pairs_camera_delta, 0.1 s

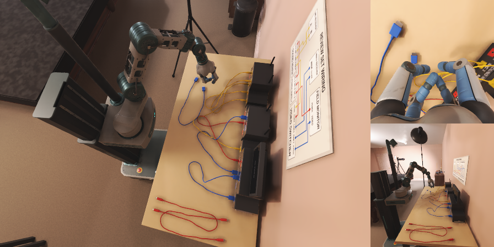R 153 -263 1146, 35 47 81, 75 38 -54, 21, tips 0 -20 158, 31 0 158, 0 21 158, 7 0 143. Base. Camera 1064, -10 -37 -92

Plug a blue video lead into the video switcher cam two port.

position x=-21 y=+21 z=+6 rotation rx=-3.6 ry=-16.1 rz=-12.1 thumb thumb_x=+0 thumb_y=+0 thumb_z=+0 index index_x=+0 index_y=+0 index_z=+1 middle middle_x=+0 middle_y=-1 middle_z=-1 ring ring_x=+0 ring_y=+0 ring_z=+0 | base forward=+0 left=+0 turn_left=+0.0
